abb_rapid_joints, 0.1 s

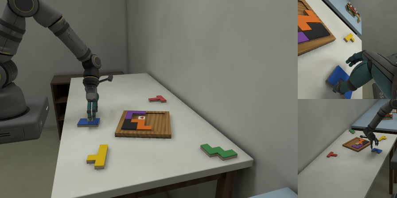R joints 6 22 19 123 134 -64 -34, 377 -40 828, 0 -1 -100, -22 -97 1, 64, tips 13 1 104, 18 77 105, 3 78 105. Torso joints 490. Base. Camera 361 -859 1188, 27 90 -35, 96 -29 0
MoveAbsJ [6.3,21.6,19.1,123.1,134.3,-64.3,-33.5], vmax, fine, tool0;
g_MoveTo 64.0;
Set_thumb [12.7,1.0,104.4];
Set_index [17.7,77.5,105.3];
Set_middle [3.1,77.7,105.5];
Set_torso [490.4];
Set_base [0.0,0.0,0.0];

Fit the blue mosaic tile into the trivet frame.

MoveAbsJ [6.2,21.9,19.2,122.7,135.0,-65.0,-33.2], vmax, fine, tool0;
Set_index [17.7,77.7,105.3];
Set_middle [3.1,77.9,105.5];
Set_base [0.0,0.1,0.0];
